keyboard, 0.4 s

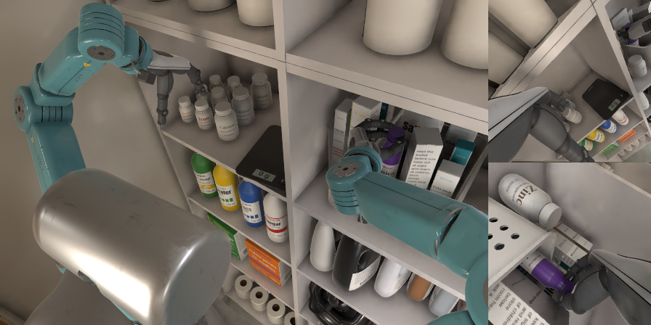R 240 506 526, 89 21 40, -43 7 90, 24, tips 15 29 123, 21 68 125, 4 69 125. L -186 416 592, -5 100 0, -60 -3 -80, 96, tips 15 12 123, 21 -106 124, 4 -106 125. Camera 2135, -9 71 69, 99 13 0

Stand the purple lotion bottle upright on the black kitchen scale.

R> a6 r53 s11 i1 e1 x15 thumb 0 3 0 index 0 -1 0 middle 1 -1 0
